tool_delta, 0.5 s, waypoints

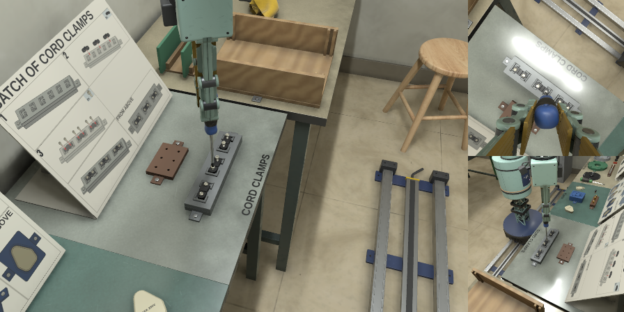R -50 513 643, 1 100 0, 20 0 -98, 32. Camera 726, 0 71 70, 100 0 0

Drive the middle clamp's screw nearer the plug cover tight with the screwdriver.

R502496505500499594468
